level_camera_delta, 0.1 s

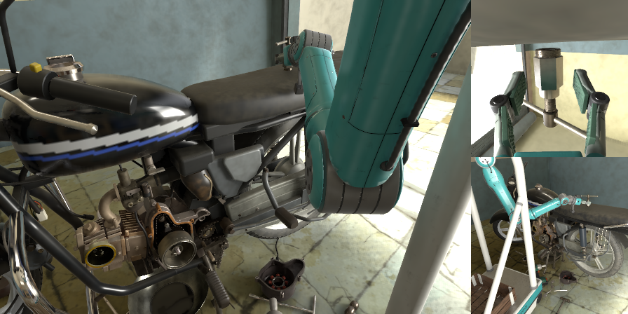R 156 176 920, -7 26 96, -100 3 -8, 56. Camera 1039, -3 49 87, 100 5 0

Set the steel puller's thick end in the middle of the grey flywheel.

R499502509
